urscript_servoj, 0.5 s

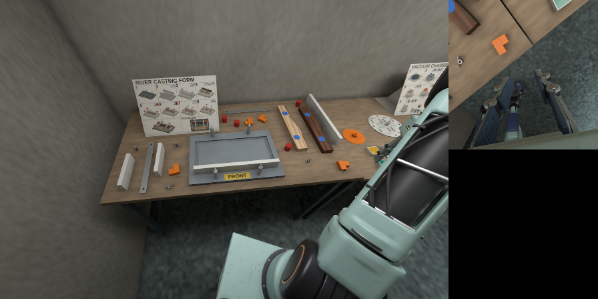R joints 22 44 -20 75 16 63 -44, 521 -331 1031, 0 1 -100, 0 -100 -1, 46. Torso joints 431. Base. Head 17 52. Camera -8 157 1560, 59 18 -79, 29 -96 0
servoj([0.3794, 0.7732, -0.3575, 1.3177, 0.2827, 1.1044, -0.7671])
rq_move(171)
set_torso([0.431])
set_base([0.000, 0.000, 0.0000])
set_head([0.2936, 0.9107])

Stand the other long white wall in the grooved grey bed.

servoj([0.3795, 0.7751, -0.3569, 1.3155, 0.2822, 1.1038, -0.7677])
set_base([0.017, -0.014, 0.0362])
